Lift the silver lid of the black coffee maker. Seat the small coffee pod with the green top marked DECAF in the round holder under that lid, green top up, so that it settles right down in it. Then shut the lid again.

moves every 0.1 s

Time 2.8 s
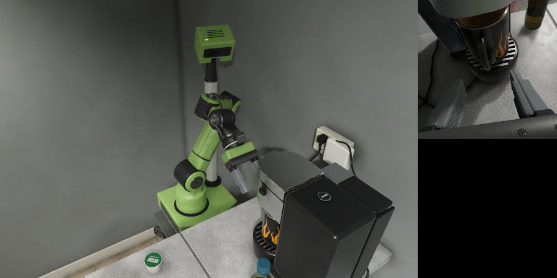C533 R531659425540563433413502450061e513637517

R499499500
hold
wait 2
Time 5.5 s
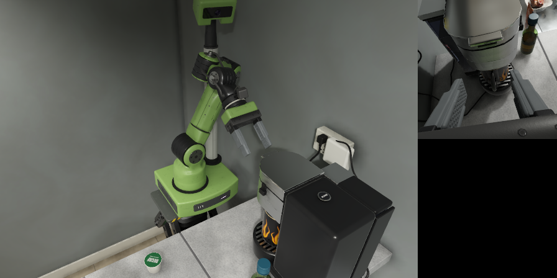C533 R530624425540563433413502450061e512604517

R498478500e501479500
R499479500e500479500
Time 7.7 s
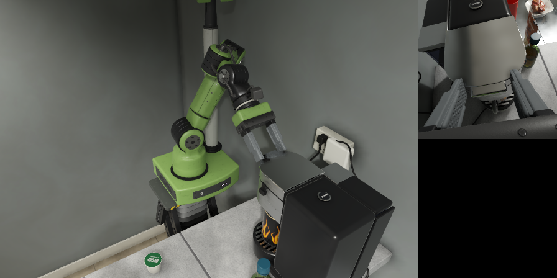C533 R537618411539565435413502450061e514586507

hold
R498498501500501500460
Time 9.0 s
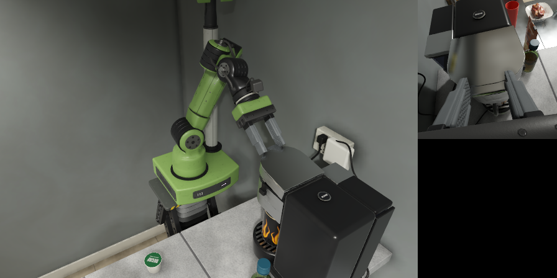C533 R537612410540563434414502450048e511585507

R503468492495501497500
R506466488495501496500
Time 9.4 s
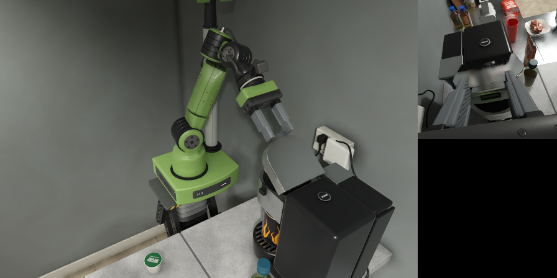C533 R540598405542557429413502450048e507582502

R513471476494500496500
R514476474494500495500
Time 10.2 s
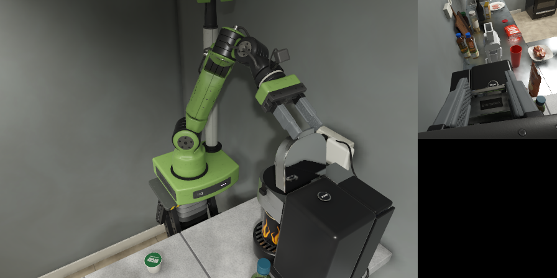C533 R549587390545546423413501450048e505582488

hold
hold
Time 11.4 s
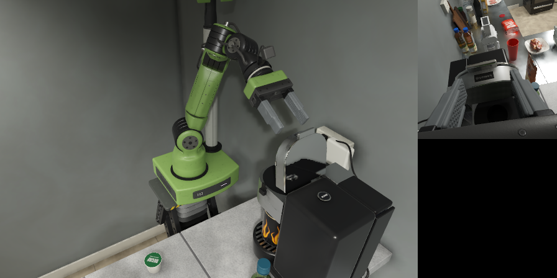C533 R541589399542550424412502453061e504581497

R464527514507512505500e516507519
R466536497508516505500e524510507
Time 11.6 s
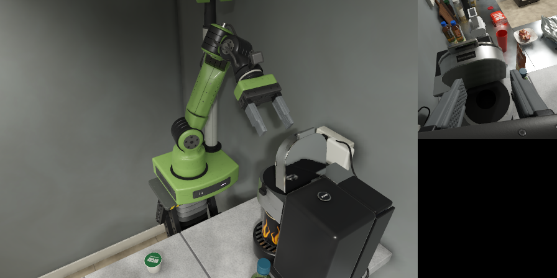C533 R534595402533555423408501462061e507582502

R467541487508518505500
R465542486507518504500
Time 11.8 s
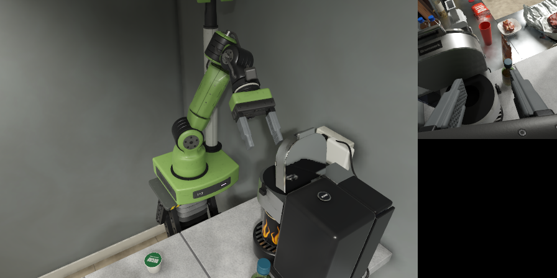C533 R528604398521560423403500474061e512584502

R461542488505518502500
R459541490503519501500
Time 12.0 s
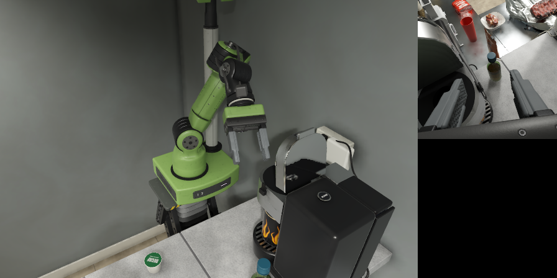C533 R520613396510563423401500487061e517587501

R458541491503519501500
R458540491502518501500
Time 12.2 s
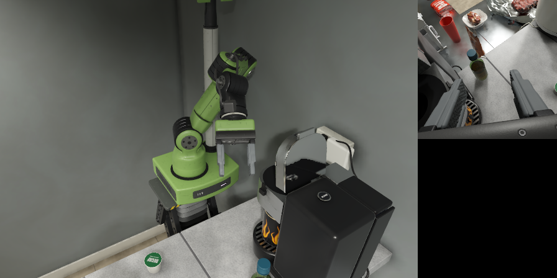C533 R513620395502564423400500497061e522590499

R457540491502518500500e522518483
R457540492501518500500
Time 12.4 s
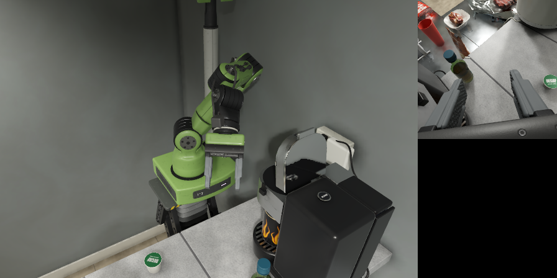C533 R505629393492565424401499510061e527594496

R457539492501518500500
R457538493501518500500
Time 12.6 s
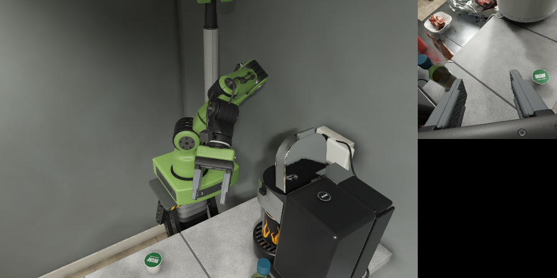C533 R494640390480565427404499526061e530598491

R457538493501517500500
R457539494501517499500
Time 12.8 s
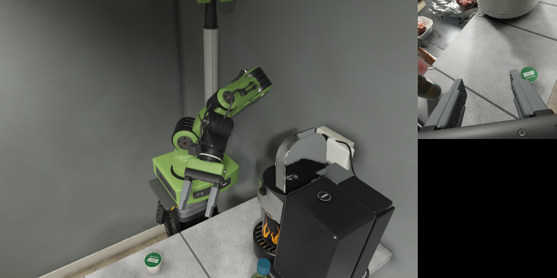C533 R487646389473566430406499535061e533601485

R457539494500517499500
R458539494500518500500e509526461
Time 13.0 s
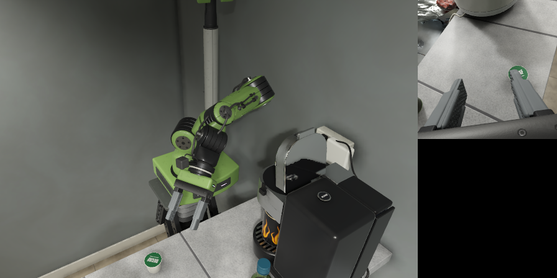C533 R478655388465566434411500547061e534605477

R459537495500517500500e506528460
R462535495500516499500e502527461
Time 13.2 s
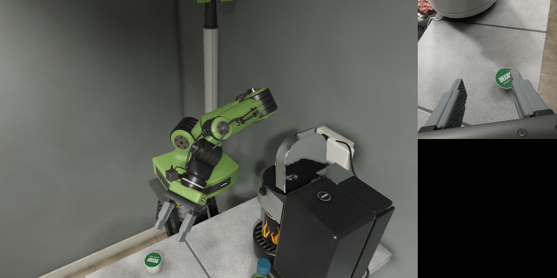C533 R468665386455566440420500560061e536611469

R468530496500513499500
R475522497500510500500
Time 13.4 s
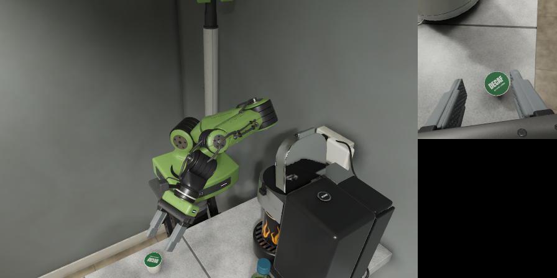C533 R462671385450567445426500567061e535616461

R485511499
R494503501
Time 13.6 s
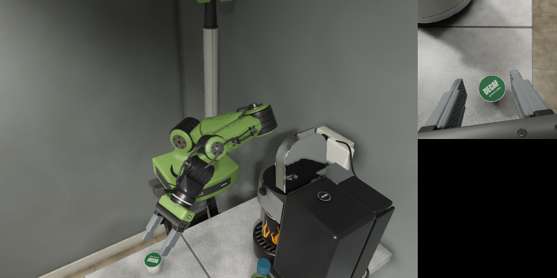C533 R460673385448567446428500569061e535618458

hold
hold
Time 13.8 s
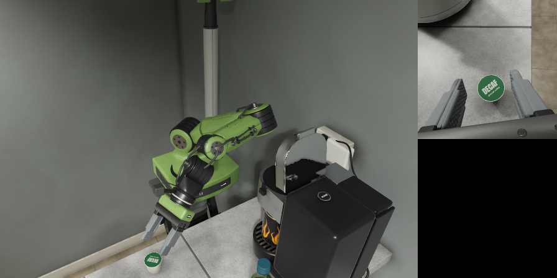C533 R459673385449566446428500569061e535618458

hold
hold
R500499500
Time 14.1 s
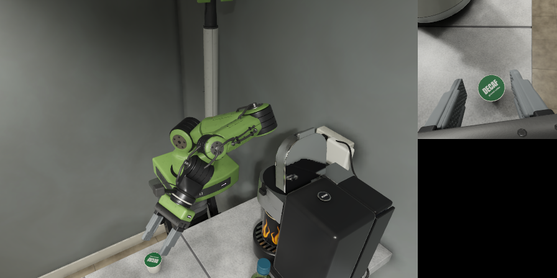C533 R460673385449567446427500569061e535618458

hold
hold
hold
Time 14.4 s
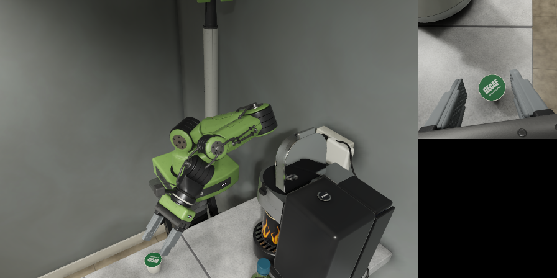C533 R460673385449566446427500569061e535618458

R496507499
R493516497500501500500
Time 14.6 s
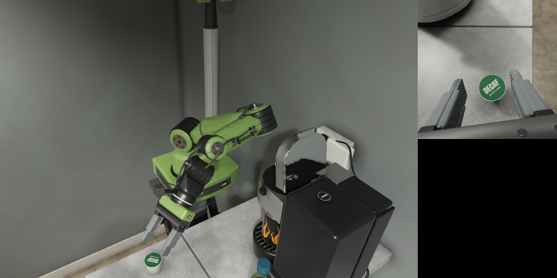C533 R460674385449566446427500569061e535619457

R492520496
R493518496
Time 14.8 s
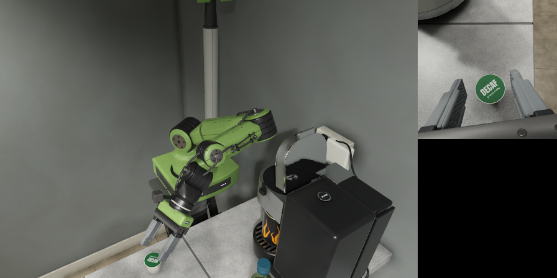C533 R458677384448566446428500569061e535622454

R494514498
R496509499
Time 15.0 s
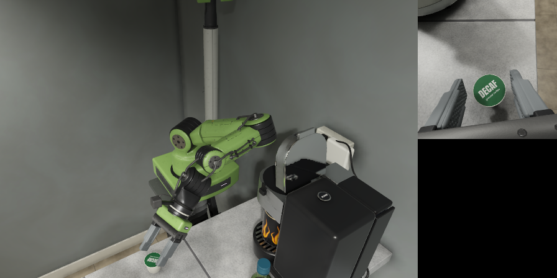C533 R457682383448567446428500569061e534624452

R497504499
R498501500
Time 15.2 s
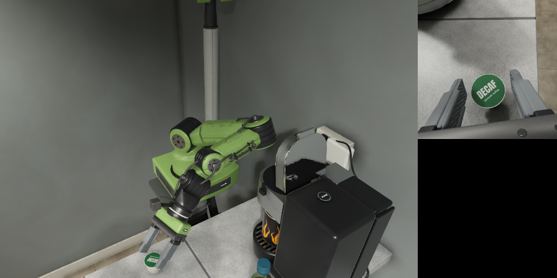C533 R457683383448566446428500569061e534625451

hold
R499499501500500500497
hold
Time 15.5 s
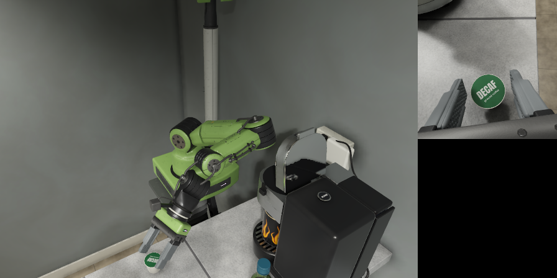C533 R456683383448566446428500569061e534626451

hold
hold
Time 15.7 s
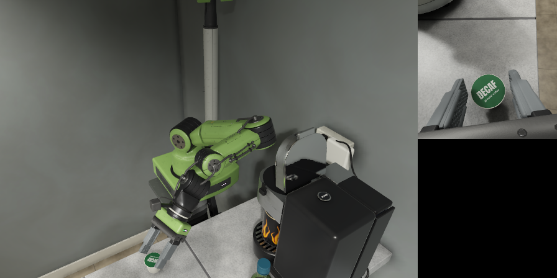C533 R456683383448566446428500569058e534626451

R499499501500500500497
hold
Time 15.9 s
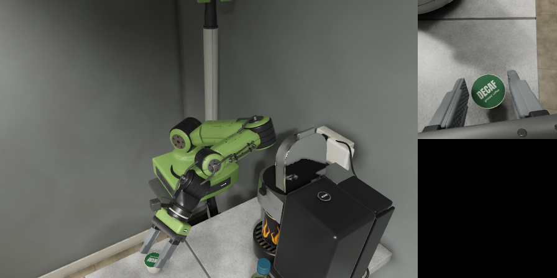C533 R457683383448566446428500569055e534626451

R499499501500500500497
hold
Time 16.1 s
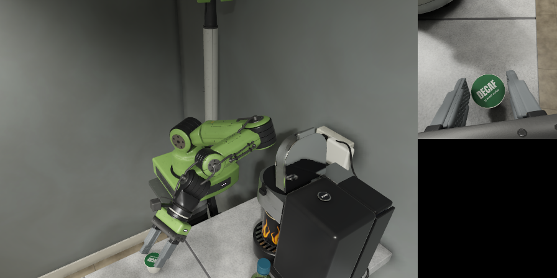C533 R457683383448566446428500569052e534626451

R499499500500500499497
hold
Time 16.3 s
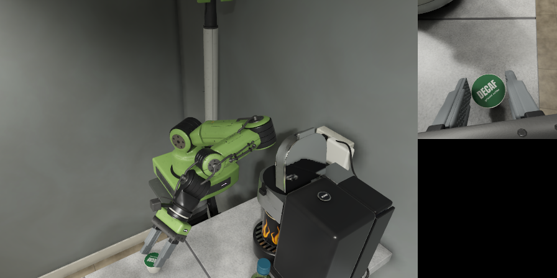C533 R457683383448566446428500569049e534625451

R499499501500500500497
hold
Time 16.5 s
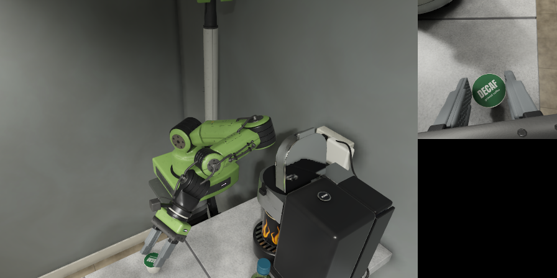C533 R457683383448567446428500569047e534625451

R499500501500500500497
hold
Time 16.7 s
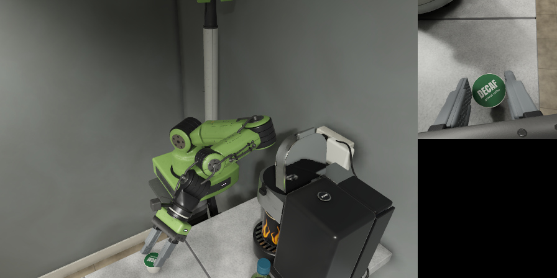C533 R457683383448566446428500569046e534625452

hold
hold
R499484500500499500500
